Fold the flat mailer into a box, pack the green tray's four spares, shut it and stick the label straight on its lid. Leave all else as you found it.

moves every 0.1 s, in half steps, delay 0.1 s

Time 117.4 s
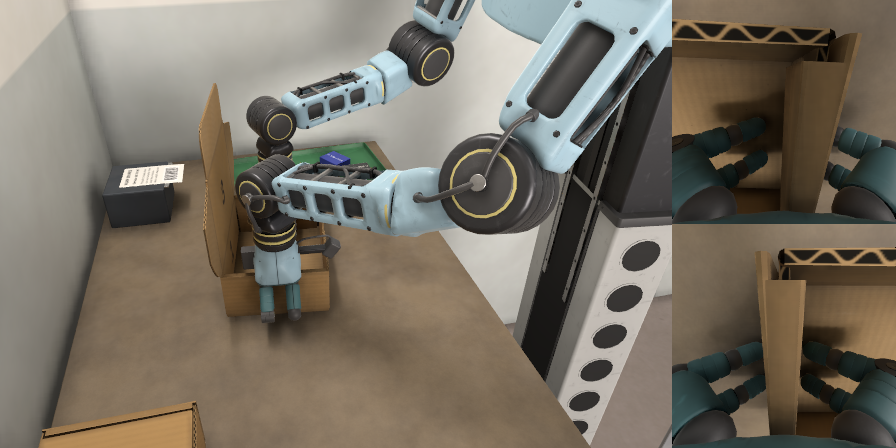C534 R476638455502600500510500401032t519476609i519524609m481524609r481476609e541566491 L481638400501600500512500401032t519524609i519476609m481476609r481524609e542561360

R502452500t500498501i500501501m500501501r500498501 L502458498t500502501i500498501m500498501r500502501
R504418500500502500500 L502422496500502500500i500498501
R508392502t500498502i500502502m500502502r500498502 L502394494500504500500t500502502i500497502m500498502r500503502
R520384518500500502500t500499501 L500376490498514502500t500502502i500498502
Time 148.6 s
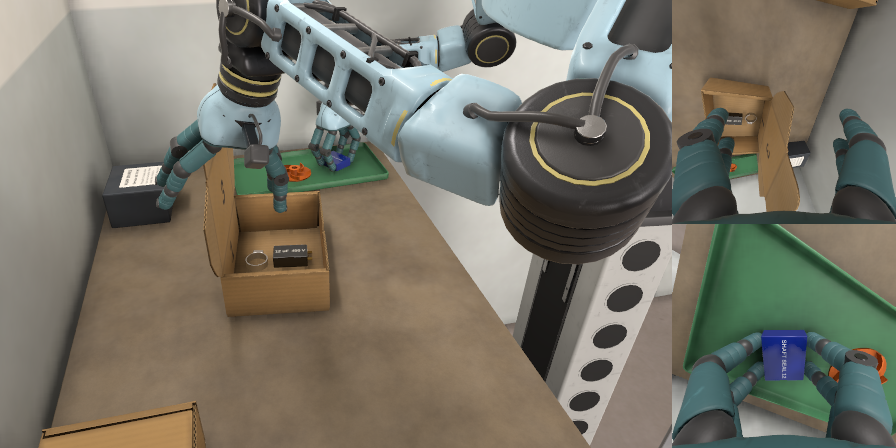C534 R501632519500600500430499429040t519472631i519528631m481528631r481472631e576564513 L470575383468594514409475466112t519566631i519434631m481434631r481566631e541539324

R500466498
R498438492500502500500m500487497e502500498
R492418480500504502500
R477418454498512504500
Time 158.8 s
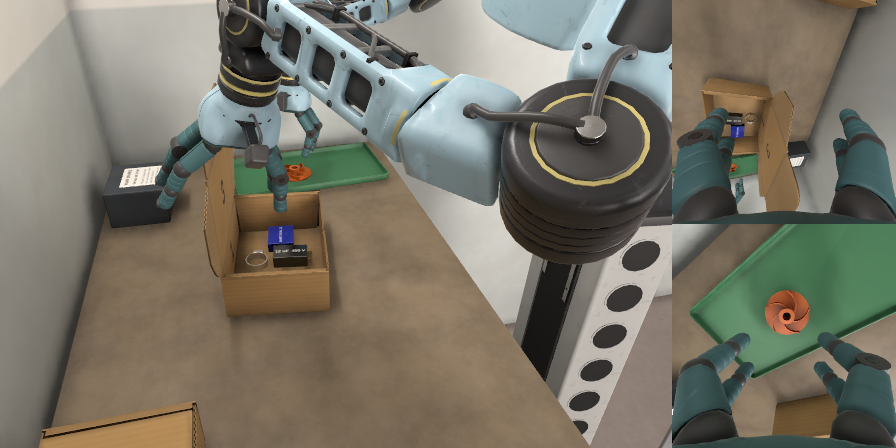C534 R477616503493600499596507474069t519457631i519543631m481543631r481457631e546544540 L470575383468594514409475466112t519566631i519434631m481434631r481566631e542539324

R510574532502464488500
R506570520502478494500
R504554508
R504538502
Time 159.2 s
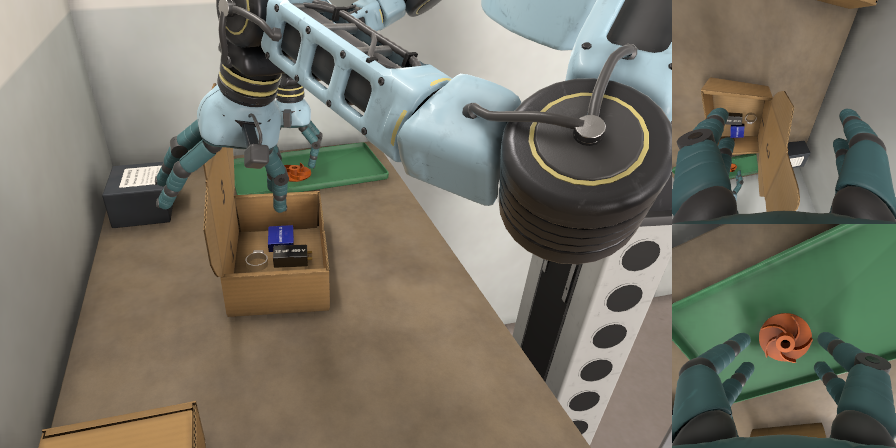C534 R478628508500600499600500494069t519457631i519543631m481543631r481457631e544545537 L470575383468594514409475466112t519566631i519434631m481434631r481566631e542539324

R502520500
R502510498500500500500t500506500i500495500m500495500r500505500
R502502498
Rt500506500i500495500m500495500r500505500
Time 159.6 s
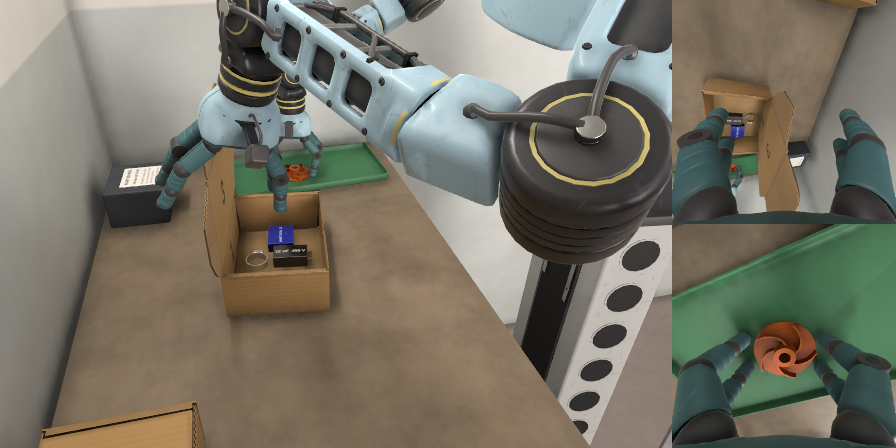C534 R478633509500600500600500495068t519458631i519543631m481542631r481458631e544547535 L470575383468594514409475466112t519566631i519434631m481434631r481566631e542539324

Rt500505500i500495500m500495500r500505500
Rt500505500i500495500m500495500r500505500
Rt500505500i500495500m500495500r500505500
Rt500500501i500495500m500495500r500505500
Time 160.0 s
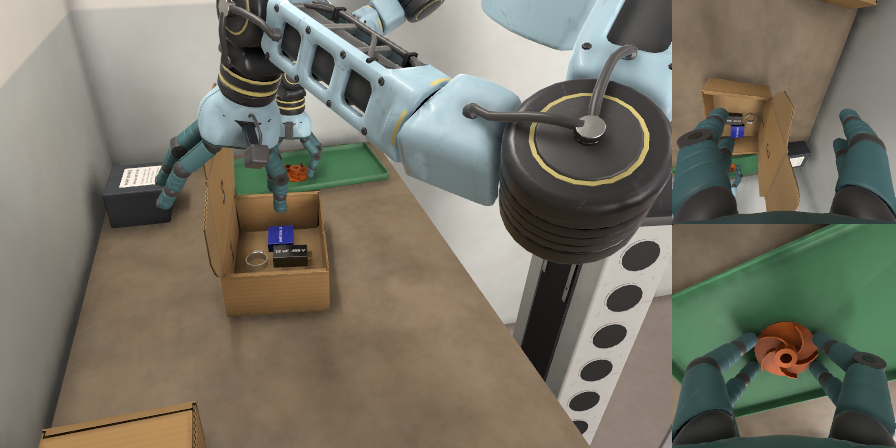C534 R478633509500600500600500495055t519465631i519537631m481537631r481464631e544547535 L470575383468594514409475466112t519566631i519434631m481434631r481566631e542539324

Rt500499500i500495500m500495500r500505500
Ri500495500m500495500r500505500
Ri500495500m500495500r500500499
Ri500495500m500495500r500499500
Ri500499500m500495500
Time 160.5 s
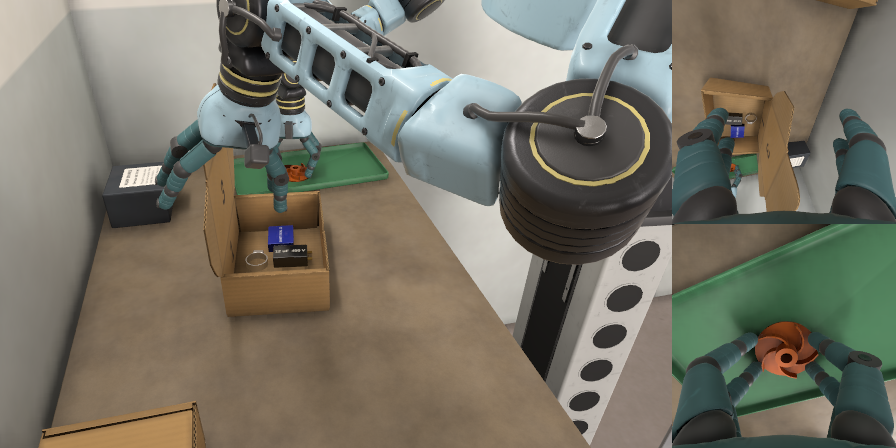C534 R478633509500600500600500495051t519465631i519532631m481532631r481467631e544547535 L470575383468594514409475466112t519566631i519434631m481434631r481566631e542539324

Rt500502500i500497500m500497500r500504500
Rt500506500i500493499m500493499r500510499
hold
R502494500i500492499
R502484500
R502462500
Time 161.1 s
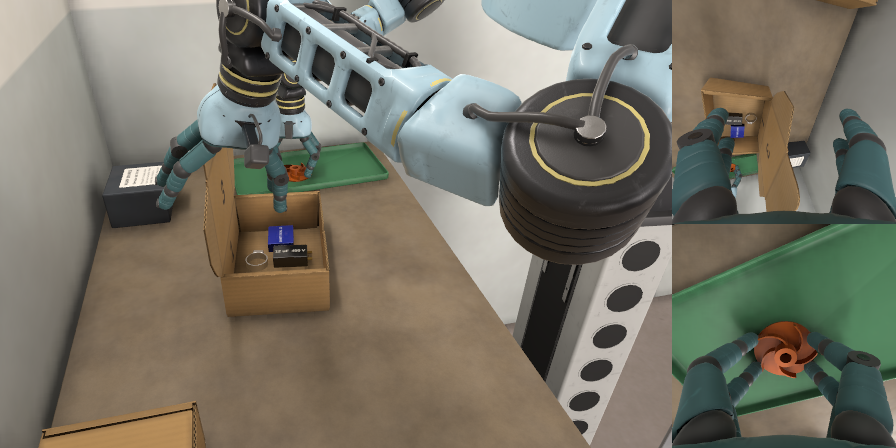C534 R478632509500600500600500495050t519466631i519532631m481531631r481467631e544547535 L470575383468594514409475466112t519566631i519434631m481434631r481566631e541539324

R502440498m500492498
R502420478500498504500
R505410452500496508500
R507414418500494512500e502496504
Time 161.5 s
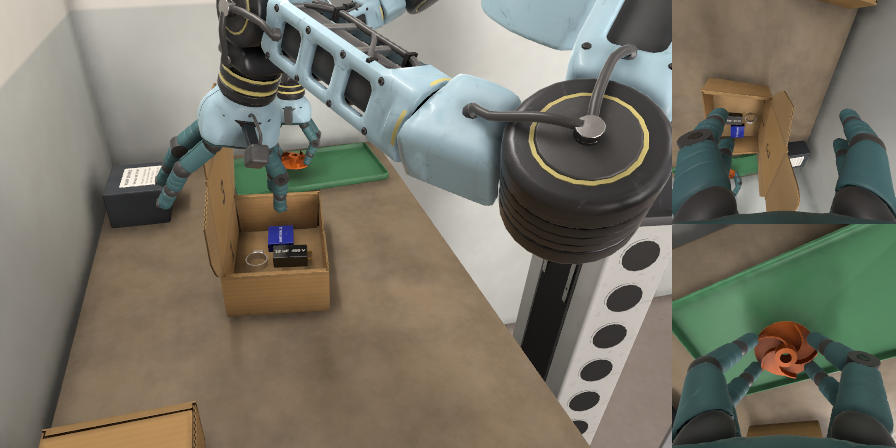C534 R478623507499600500600501496050t519466631i519532631m481531631r481468631e544544539 L470575383468594514409475466112t519566631i519434631m481434631r481566631e542539324

R509424392500492514500e496514486
R510436372498490516500
R508446362498490514500
R508460356498490512500
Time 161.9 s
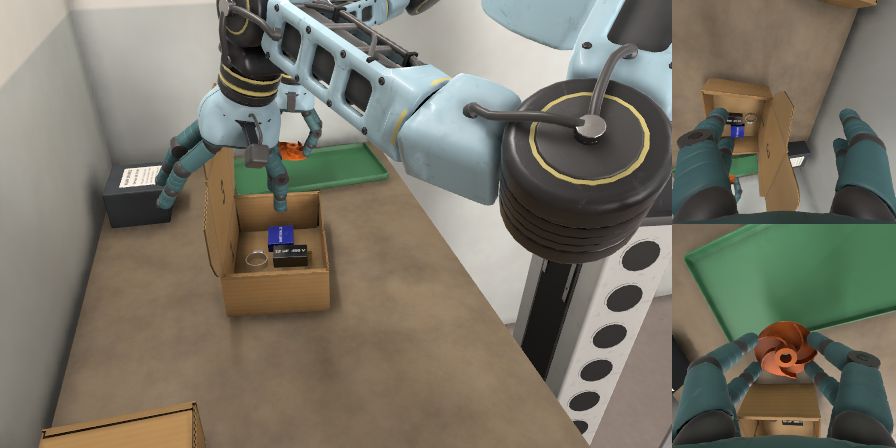C534 R479611490491600499600509500050t519466631i519532631m481531631r481468631e544544538 L470575383468594514409475466112t519566631i519434631m481434631r481566631e542539324

R504472354
R502484354500494504500
R500492352
R500498352500496500500
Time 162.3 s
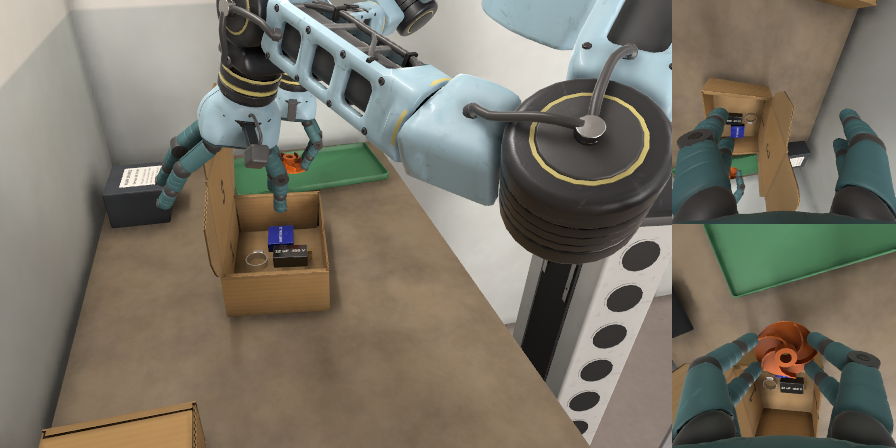C534 R480606466487599499599513504050t519466631i519532631m481531631r481468631e538552527 L470575383468594514409475466112t519566631i519434631m481434631r481566631e541539324

R500500352500496500500e455534381
R500500352500494500500
R502500352
R500500354500496500500
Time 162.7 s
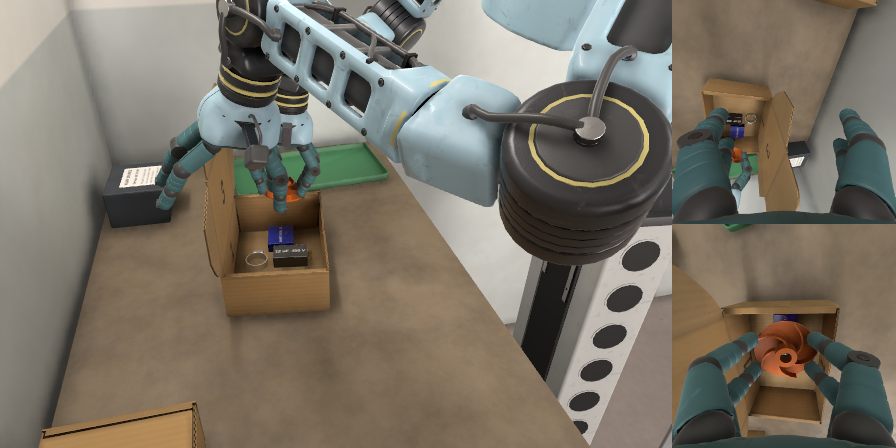C534 R479607442487599499599513506050t519466631i519532631m481531631r481468631e530558508 L470575383468594514409475466112t519566631i519434631m481434631r481566631e541539324

R500500358500496500500
R500498378
R501498402498496500500
R503498442
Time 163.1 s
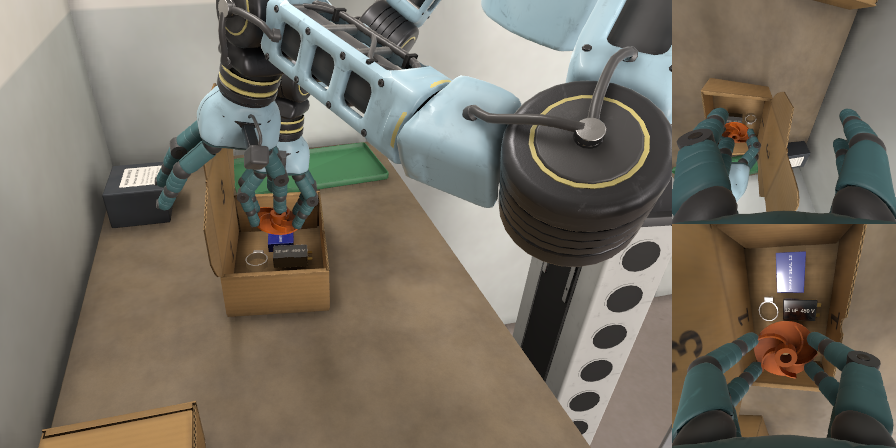C534 R479607419488599500599512509050t519466631i519532631m481531631r481468631e524557488 L470575383468594514409475466112t519566631i519434631m481434631r481566631e541539324

R502498472
hold
hold
R502500502
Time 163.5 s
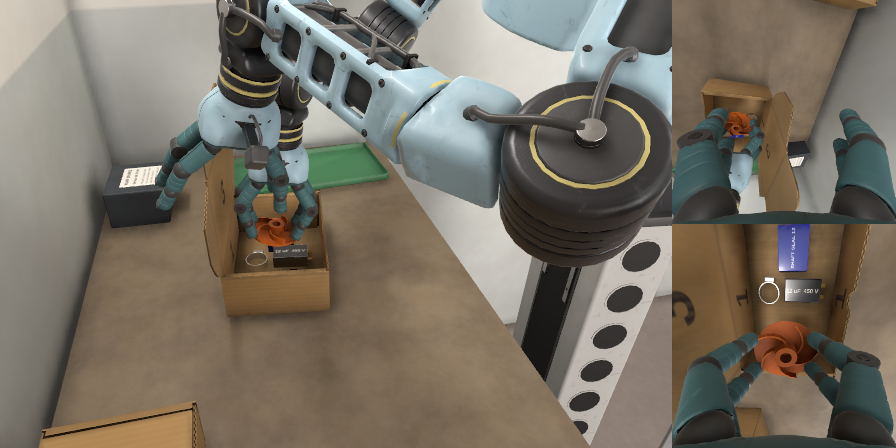C534 R479607414488599499599512509050t519466631i519532631m481531631r481468631e523556481 L470575383468594515409475466112t519566631i519434631m481434631r481566631e541539324

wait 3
R502500504
hold
hold
R502498504
hold
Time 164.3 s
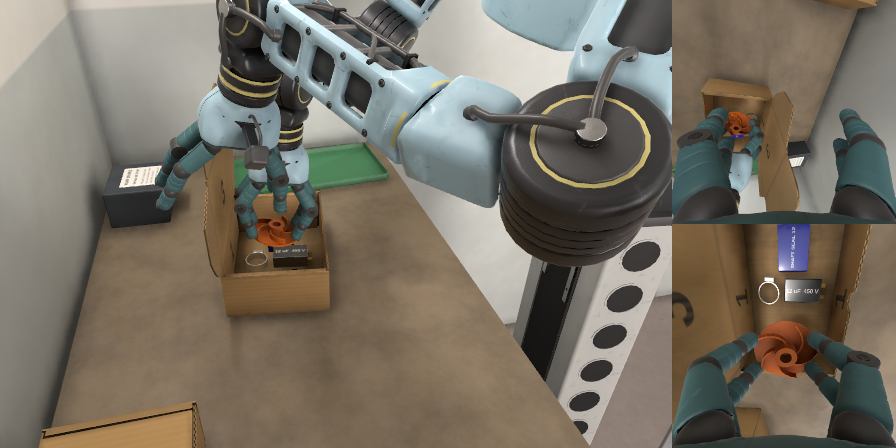C534 R479607414488599499599512510050t519466631i519532631m481531631r481468631e523556482 L470575383468594515409475466112t519566631i519434631m481434631r481566631e542539324

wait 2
R500514502500500496500 Lt500498501i500504502m500504502r500496502
R500532502500500490500 Lt500493502i500511503m500510503r500489503
R500558502502500484500 Lt500498500i500503501m500503501r500497501
R500576500502502480500 Lt500495501i500508502m500508502r500492502
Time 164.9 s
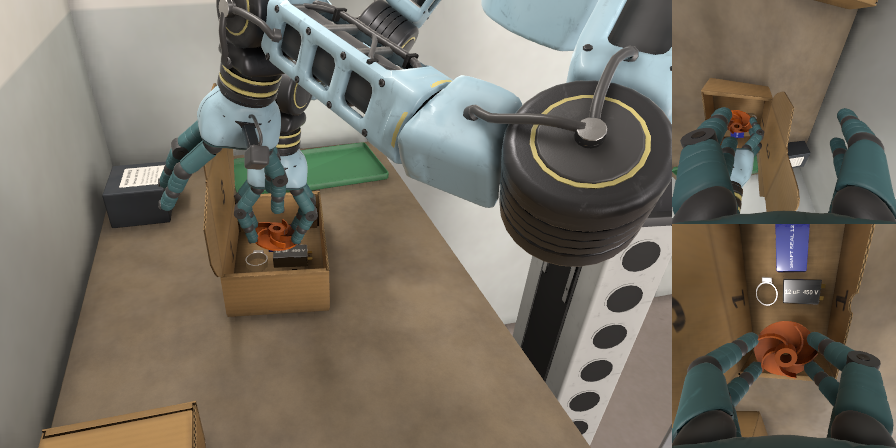C534 R479610414491600499599509510050t519466631i519532631m481531631r481468631e523556481 L470575383468594515409475466107t519562632i519439633m481439633r481561633e542539324

R500582500 Lt500499498i500500498m500500498r500500498
R502578502500500490500 Lt500498499
R502570502 Lt500498499i500500498m500499498r500501498
R502562504 Lt500496500i500502499m500502499r500498499
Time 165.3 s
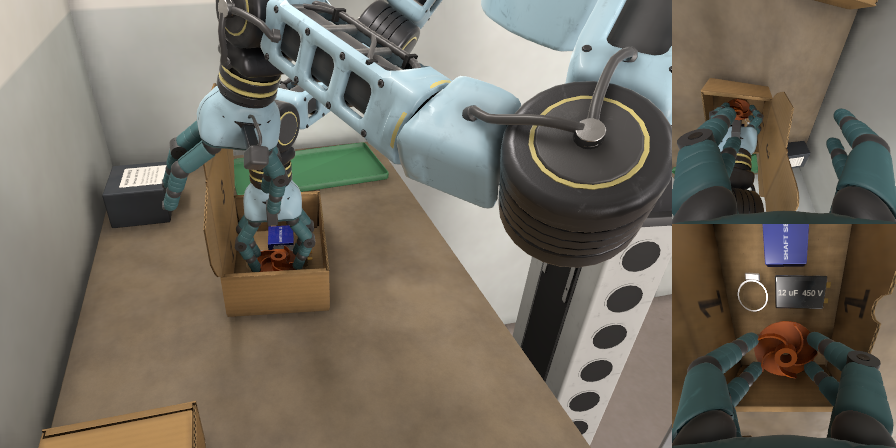C534 R479624414500600500600500509050t519466631i519532631m481531631r481468631e523555476 L470575383468594515409475466103t519560631i519441632m481441632r481559632e542539324

R502548502 Lt500496500i500504500m500504500r500496500
R502536502 Lt500496500i500504500m500504500r500496500
R502520502 Li500504501m500504501r500496501
Lt500493501i500511502m500511502r500489502
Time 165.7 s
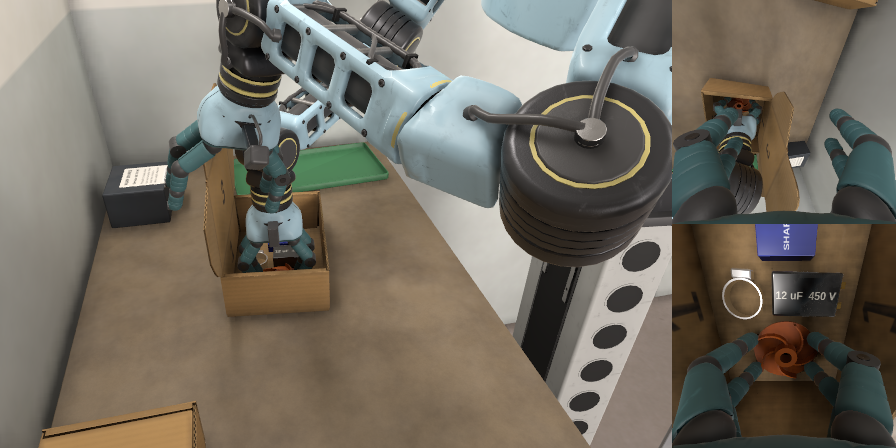C534 R479632414500600500600500510050t519466631i519532631m481531631r481468631e524554472 L470575383468594515409475466094t519555631i519445631m481444631r481555631e542539324

Lt500498500i500503500m500503500r500497500
Lt500494501i500509501m500509501r500491501
Lt500500499i500498499m500498499r500502499
Rt500503499i500494499m500494499r500506499 Lt500495500i500506500m500506500r500494500
Rt500501500i500498500m500498500r500502500 Lt500501499i500499499m500498499r500501499
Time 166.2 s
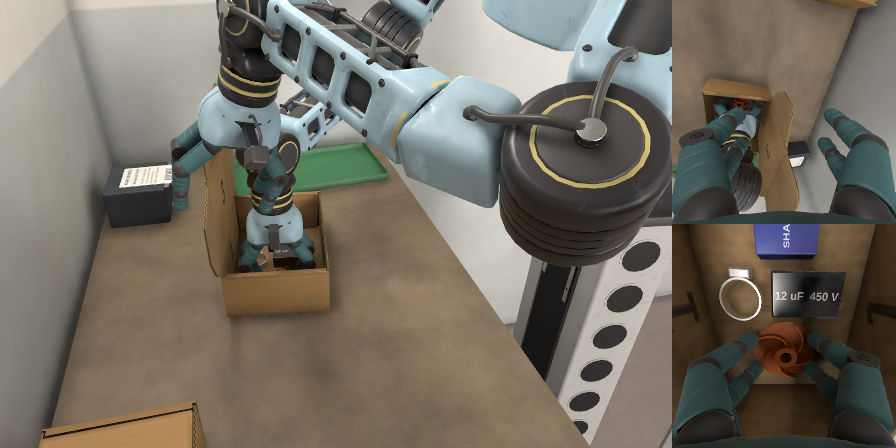C534 R479632414500600500600500510050t519466631i519532631m481531631r481468631e524555472 L470575383468594515409475466081t519550632i519452632m481452633r481548633e542539324

Rt500499500i500501500m500501500r500499500 Lt500495500i500509500m500508500r500492500
Rt500496500i500503500m500506500r500496500 Lt500501500i500497499m500498499r500503499
Rt500494500i500505500m500508500r500494500 Lt500501500
Rt500494500i500508500m500510500r500492500
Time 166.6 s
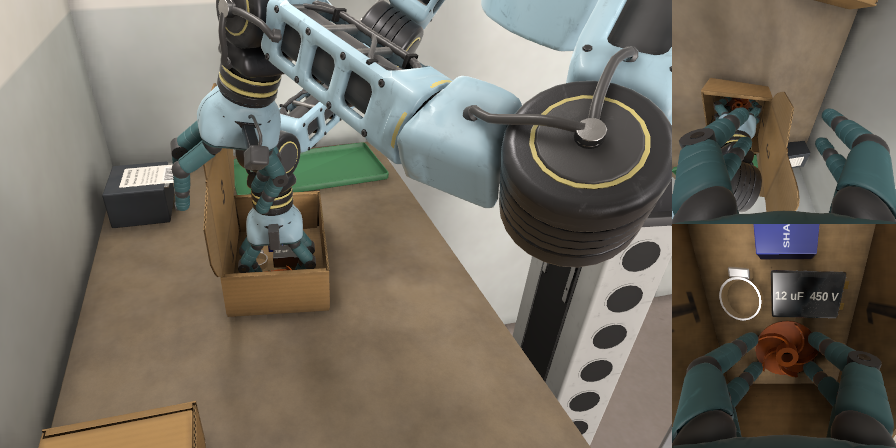C534 R479632414500600500600500509052t519465631i519533631m481531631r481467631e524555472 L470575383468594515409475466075t519547631i519456632m481455632r481545632e542539324

hold
hold
R502496502 Li500501500
R502478502 Lt500497500i500507500m500506500r500494500
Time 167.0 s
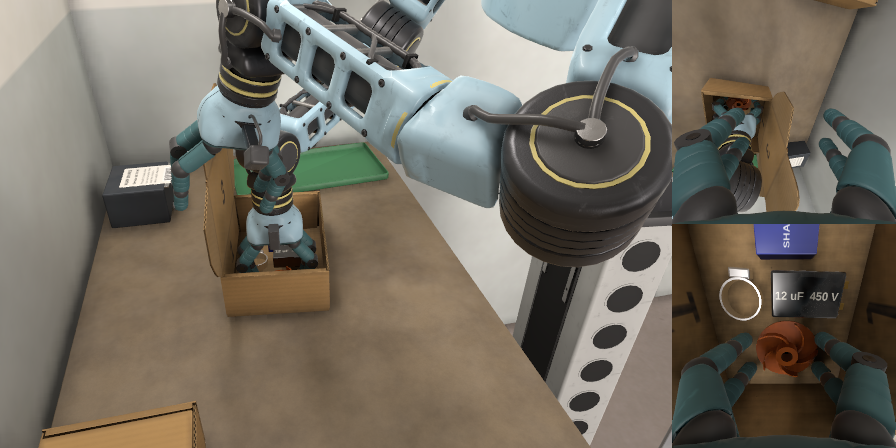C534 R479632414500600500600500509065t519459631i519540632m481540631r481460631e524555472 L470575383468594515409475466082t519549631i519451631m481451631r481549631e542539324

R502454502 Lt500496500i500504500m500504500r500496500
R502418502498500504500 Lr500496500
R502390506498502510500t500501500i500499500m500499500r500501500e500508540 Lt500496500i500506500m500505500r500494500
R502374524498504514500 Lt500497500i500503500m500503500r500497500
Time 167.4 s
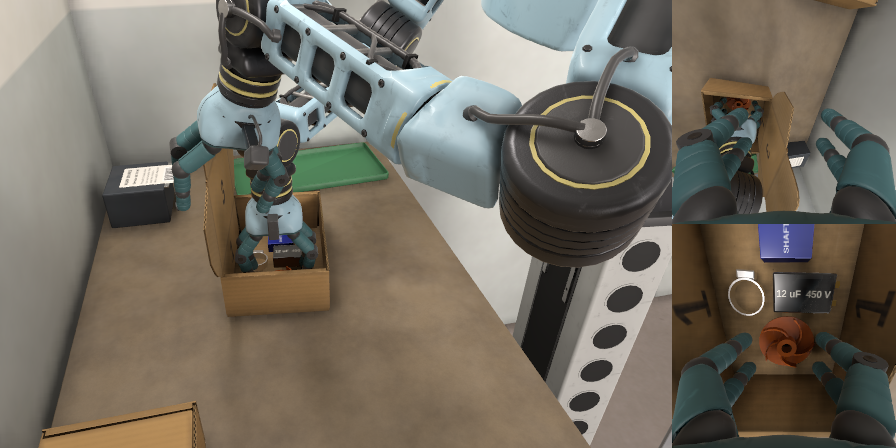C534 R479626414499600500600501509066t519459631i519541631m481541631r481459631e523555475 L470575383468594515409475466075t519546631i519455631m481455631r481546631e542539324

R501374546496510518500t500503500i500497500m500497500r500503500 Lt500497500i500506500m500506500r500494500
R497394580494516518500t500504500i500495500m500494500r500506500 Lt500496500i500502500m500503500r500497500
R495416608490520514500t500504500i500496500m500496500r500504500 Li500506500m500506500r500494500
R490432628490524512500i500497500m500496500r500504500 Lt500496500i500503500m500503500r500497500
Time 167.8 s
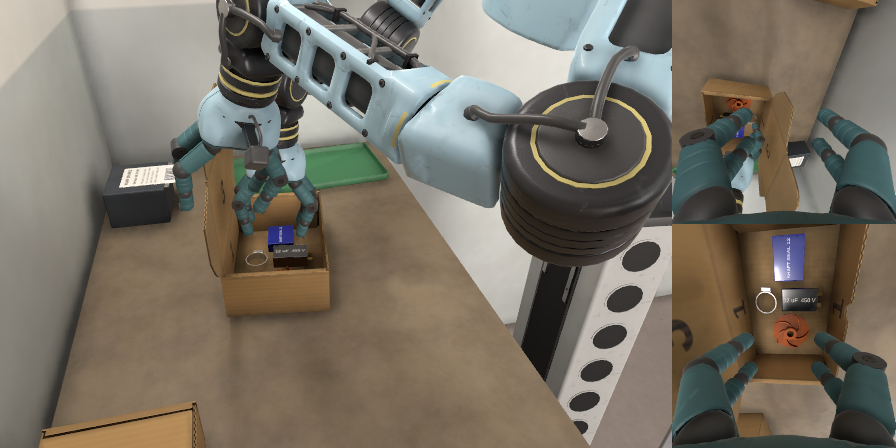C534 R479607419490599497599510505061t519462631i519539631m481539631r481462631e524557486 L470575383468594515409475466066t519542631i519460631m481460631r481541631e542539324

R490440636488526512500t500505499i500493499m500493499r500507499 Li500506500m500505500r500495500
R490444638488526512500t500501500i500498500m500498500r500502500e543498615 Lt500492499i500512499m500512499r500488499
R488444638488526512500t500505500i500493499m500493500r500507499e547490609 Lt500495500i500504500m500504500r500496500
R482440634488522512500t500502500i500497500m500498500r500502500e543482601 Lt500496500r500498500
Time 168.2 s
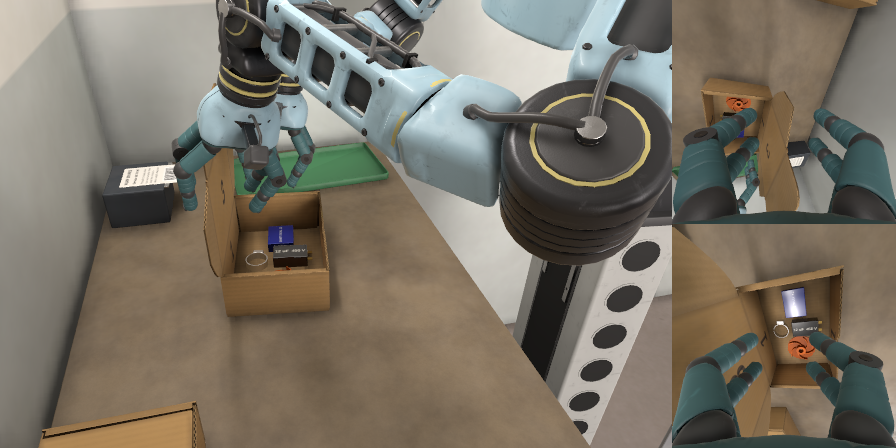C534 R477596440482598492598517490051t519466631i519534631m481533630r481467631e529558506 L470575383468594515409475466055t519538631i519466631m481465631r481535631e542539324

R472434626488518512500t500505499i500493499m500494499r500507499 Lt500496499i500505499m500505499r500495499
R455424607488506512500t500501500i500500501m500501500r500499500 Lt500497500i500501500m500501500r500499500
R439418585488496512500i500501500 Lt500496499i500507499m500507499r500493499
R439426559490490510500r500497501 Lt500497500i500501500m500501500r500499500
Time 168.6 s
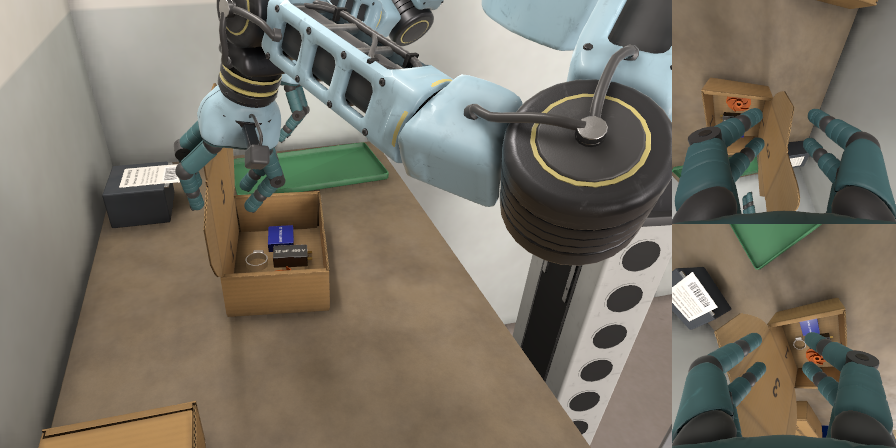C534 R472586460475596486595522478043t519470630i519529631m481529630r481472630e536554522 L470575383468594515409475466045t519532631i519471631m481470631r481530631e542539324

R452442537492488508500 Lt500496500i500506499m500507499r500494499
R472464520 Lt500498501i500499501m500499501r500501501
hold
hold
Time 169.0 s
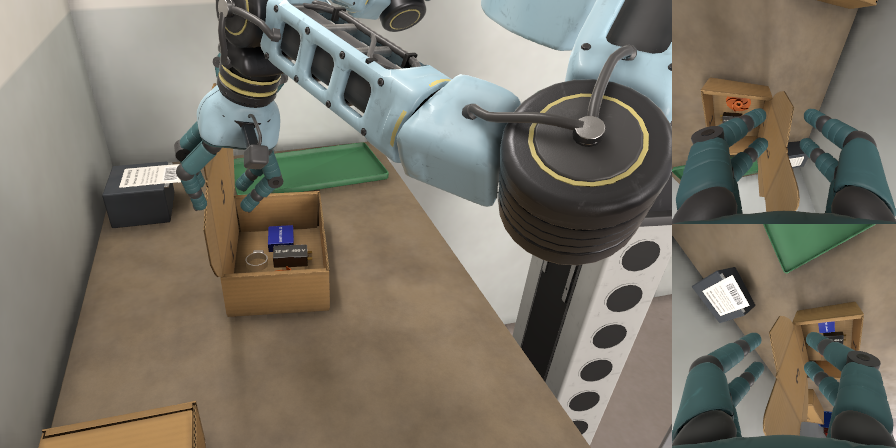C534 R463575468471594480595525483046t519469631i519531631m481531631r481469631e533550527 L469575383468594515409475466037t519528631i519474630m481474630r481526630e542539324

Lm500499500r500501500
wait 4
R502500498
hold
hold
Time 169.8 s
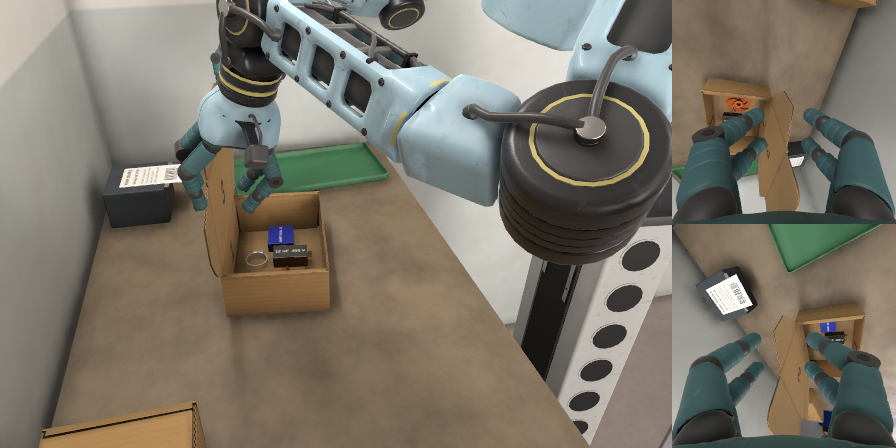C534 R463575468471594480595526483046t519469631i519531631m481531631r481468631e533549527 L470575383468594514409475466040t519528631i519472631m481472631r481528631e542539324

hold
R494500494504496500500i500499500m500499500r500501500 L492500506496506498500i500501500r500499500
R486500486506490498500t500505499i500492499m500492499r500509498 L482502514492514498500t500499500m500501500
R472504474512482496500t500504500i500496500m500496500r500504500 L464508524486526494500t500495499i500508499m500507499r500493499
